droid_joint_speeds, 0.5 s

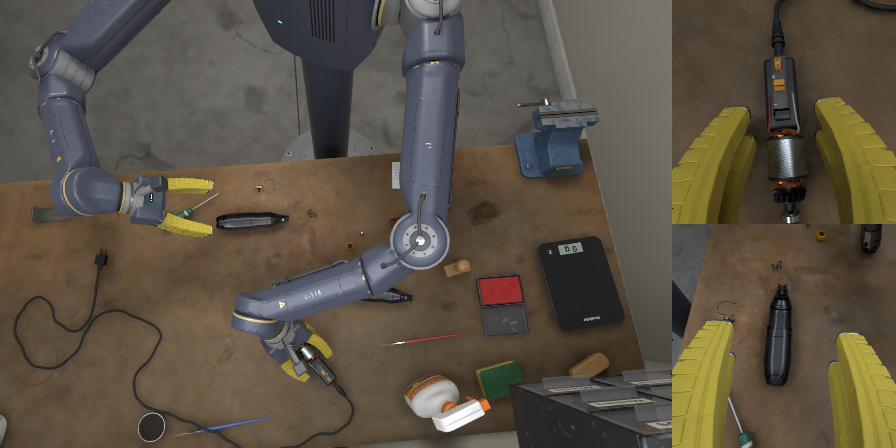R joints 66 35 -63 96 -93 95 -91, 535 -58 148, -34 69 -64, 89 45 0, 81. L joints 78 24 -95 72 88 -120 -21, 751 295 27, 25 59 -77, 92 -39 0, 53. Camera 635 302 991, -21 -9 -97, -40 92 0

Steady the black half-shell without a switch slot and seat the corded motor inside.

[0.00, 0.00, 0.00, 0.00, 0.00, 0.00, 0.00, 0.27, -0.01, -0.01, 0.00, -0.01, -0.01, 0.01, 0.00, 0.80]
